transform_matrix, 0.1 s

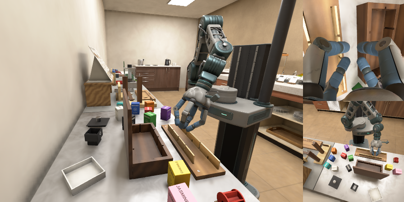R 484 119 123, 50 -2 -87, 40 -88 25, 27, tips 0 -23 157, 23 0 157, 0 23 158, -23 0 157. Camera 870 507 376, -49 -82 -28, -86 51 2
matrix: 0.772 0.398 0.496 0.484 0.468 -0.884 -0.019 0.119 0.430 0.246 -0.868 0.123; gripper: 0.027; thumb: 0.000 -0.023 0.157; index: 0.023 0.000 0.157; middle: 0.000 0.023 0.158; ring: -0.023 0.000 0.157

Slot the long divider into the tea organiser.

matrix: 0.823 0.427 0.374 0.481 0.466 -0.885 -0.014 0.108 0.325 0.186 -0.927 0.111; gripper: 0.028; thumb: 0.000 -0.023 0.158; middle: 0.000 0.024 0.158
